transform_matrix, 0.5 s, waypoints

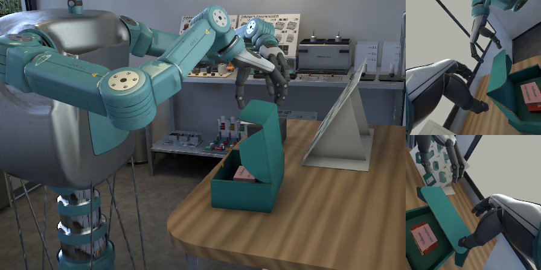R 542 4 263, 3 7 -100, 91 41 6, 73, tips 15 3 124, 21 91 125, 4 91 125. L 552 175 261, 21 -36 -91, -46 78 -42, 73, tips 15 -3 125, 21 -91 125, 4 -91 125. Base. Camera 759 -1071 539, -31 90 -31, 95 31 -5
right matrix: -0.413 0.910 0.032 0.542 0.910 0.410 0.067 0.004 0.048 0.056 -0.997 0.263; gripper: 0.073; thumb: 0.015 0.003 0.124; index: 0.021 0.091 0.125; middle: 0.004 0.091 0.125
left matrix: -0.863 -0.461 0.209 0.552 -0.506 0.783 -0.362 0.175 0.003 -0.418 -0.908 0.261; gripper: 0.073; thumb: 0.015 -0.003 0.125; index: 0.021 -0.091 0.125; middle: 0.004 -0.091 0.125
base: 0.000 0.000 0.000

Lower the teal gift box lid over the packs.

right matrix: -0.815 0.549 0.182 0.554 0.578 0.757 0.304 -0.044 0.029 0.353 -0.935 0.263; gripper: 0.074
left matrix: -0.863 -0.460 0.209 0.552 -0.506 0.783 -0.362 0.175 0.003 -0.418 -0.908 0.261
